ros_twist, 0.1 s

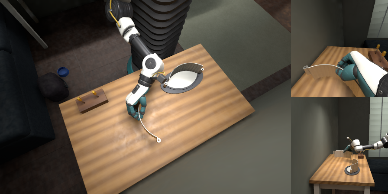R 442 -587 106, 62 -30 -73, -33 -94 10, 0, tips 16 43 123, 20 55 125, 3 52 125, -12 47 121, -28 51 109. Base. Camera 545 -677 693, -24 27 -93, 68 73 3

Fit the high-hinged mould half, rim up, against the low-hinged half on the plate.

twist: {linear: {x: 0.065, y: 0.082, z: 0.010}, angular: {x: -0.06, y: 0.02, z: 0.69}}
gripper: {position: 0.000}
thumb: {thumb_x: 0.000, thumb_y: 0.000, thumb_z: 0.000}
index: {index_x: 0.000, index_y: 0.000, index_z: 0.000}
middle: {middle_x: 0.000, middle_y: 0.000, middle_z: 0.000}
ring: {ring_x: 0.000, ring_y: 0.000, ring_z: 0.000}
little: {little_x: 0.000, little_y: 0.000, little_z: 0.000}
cmd_vel: {linear: {x: 0.000, y: 0.000}, angular: {z: 0.00}}
